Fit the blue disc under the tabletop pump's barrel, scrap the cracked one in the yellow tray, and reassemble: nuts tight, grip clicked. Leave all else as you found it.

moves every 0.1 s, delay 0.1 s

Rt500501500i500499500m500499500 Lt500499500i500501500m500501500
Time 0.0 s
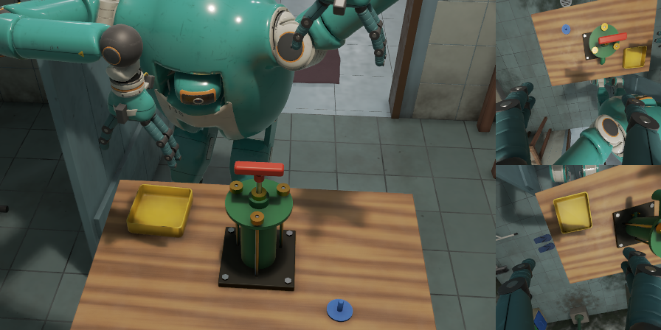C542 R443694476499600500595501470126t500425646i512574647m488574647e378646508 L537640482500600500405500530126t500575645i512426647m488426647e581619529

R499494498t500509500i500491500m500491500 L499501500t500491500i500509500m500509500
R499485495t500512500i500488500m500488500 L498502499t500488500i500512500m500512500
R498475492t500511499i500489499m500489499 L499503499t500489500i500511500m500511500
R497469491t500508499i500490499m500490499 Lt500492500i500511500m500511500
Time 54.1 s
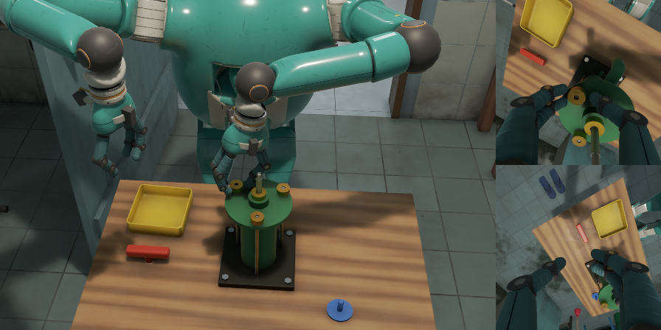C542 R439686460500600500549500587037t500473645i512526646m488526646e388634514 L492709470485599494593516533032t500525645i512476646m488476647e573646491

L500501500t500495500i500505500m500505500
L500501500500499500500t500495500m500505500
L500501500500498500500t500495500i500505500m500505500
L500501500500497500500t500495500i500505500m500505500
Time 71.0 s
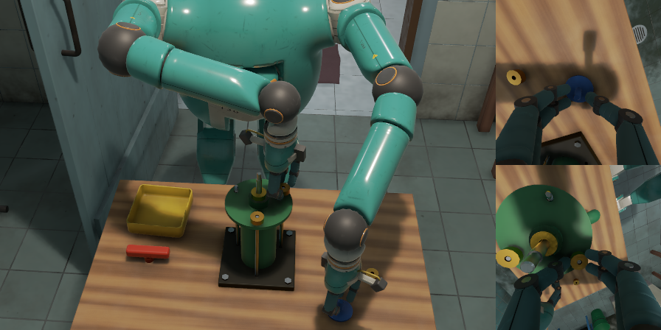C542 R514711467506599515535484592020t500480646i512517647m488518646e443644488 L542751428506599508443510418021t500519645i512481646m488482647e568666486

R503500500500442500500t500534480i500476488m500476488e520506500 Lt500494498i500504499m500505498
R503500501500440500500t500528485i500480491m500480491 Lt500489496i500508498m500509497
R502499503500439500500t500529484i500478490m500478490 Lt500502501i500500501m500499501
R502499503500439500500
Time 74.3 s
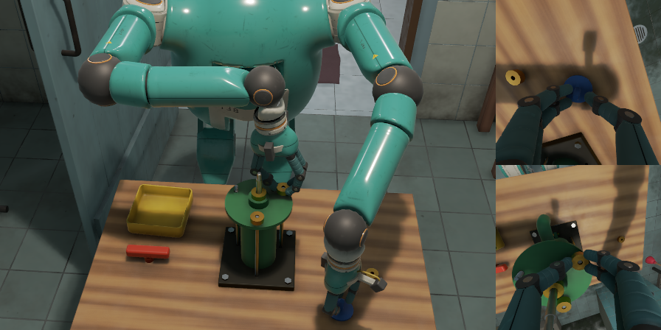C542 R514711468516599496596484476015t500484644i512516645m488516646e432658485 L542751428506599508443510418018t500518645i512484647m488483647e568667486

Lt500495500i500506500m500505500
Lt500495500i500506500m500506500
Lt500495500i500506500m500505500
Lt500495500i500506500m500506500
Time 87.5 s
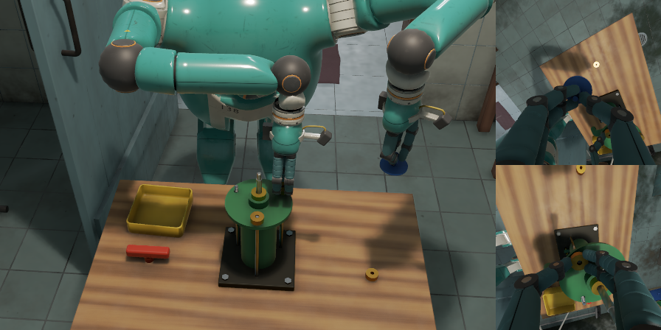C542 R515710468499599484496484401014t500483644i512514646m488515646e441652486 L565685463506599508443510419000t500508645i512493646m488493646e605628518

Rt500524488m500479491
hold
R498497501500500500500
hold
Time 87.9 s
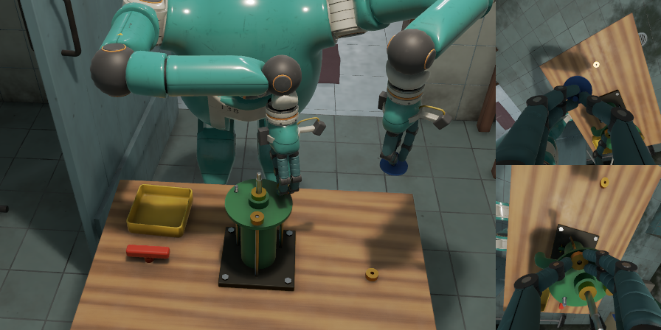C542 R514710468504599484526484405014t500483644i512514646m488515646e438653485 L565685463506599508443510419000t500508645i512493646m488493646e605628518

hold
R498499501500481500500e492499500
R497500500500461500500
R497499500501453499500t500523489i500481491
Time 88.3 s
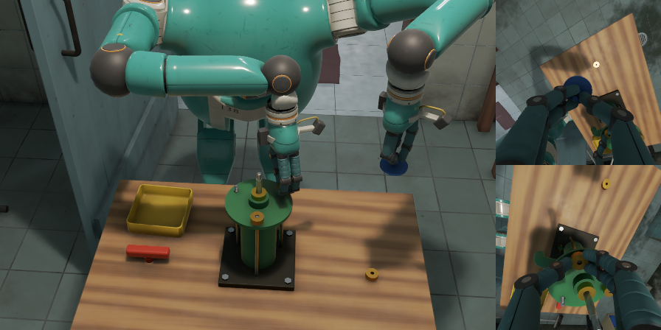C542 R514710468506599485536484408014t500483644i512514646m488516646e437653485 L565685463506599508443510419000t500508645i512493646m488493646e605628518

R497499499501453500500
R497498499500452500500
R498496499500455500500
R498496499500471500500
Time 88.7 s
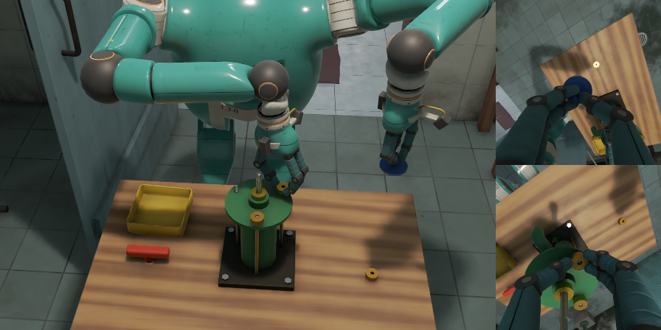C542 R514710468514599492587484453014t500483644i512514646m488516646e433657485 L565685463506599508443510419000t500508645i512493646m488493646e605628518

Rm500480491
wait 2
R499499500t500512495i500490496m500490496
R499500500t500499500i500499500m500499500
Rt500499500i500501500m500501500
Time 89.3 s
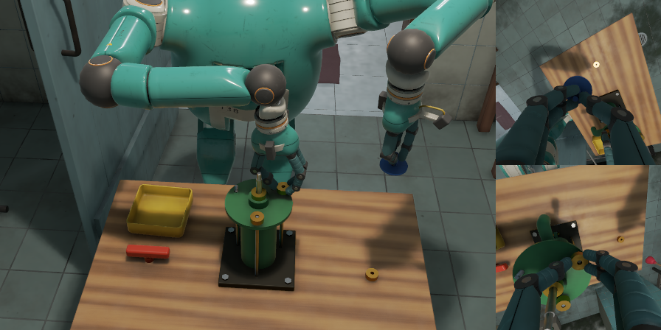C542 R514710468515599496596484476015t500483644i512515646m488516646e432659484 L565685463506599508443510419000t500508645i512493646m488493646e605628518

R499500500500501500500t500498500i500502500m500502500
R499500500500503500500t500497500i500503500m500503500
R499500500500508500500t500495500i500507499m500505499
R500500501500523500500t500496501i500507500m500506500e501493501
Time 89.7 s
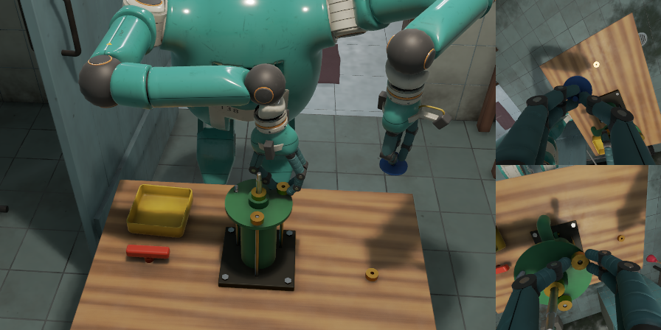C542 R514710468515599496595484474021t500480644i512518647m488519647e432659484 L565685463506599508443510419000t500508645i512493646m488493646e605628518

R501500501500539499500t500497501i500507500m500504500
R501499502500546499500i500503500
R501499501500547500500i500499500
R502500501500547500500t500499500i500499500
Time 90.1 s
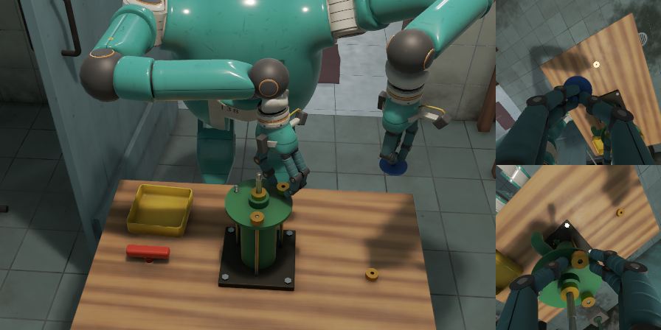C542 R514710468511599488566483427032t500476645i512525647m488524646e433656485 L565685463506599508443510419000t500508645i512493646m488493646e605628518

R503501501500544500500i500499500
R501501501500528500500e510493501
R500500500500511500500
hold
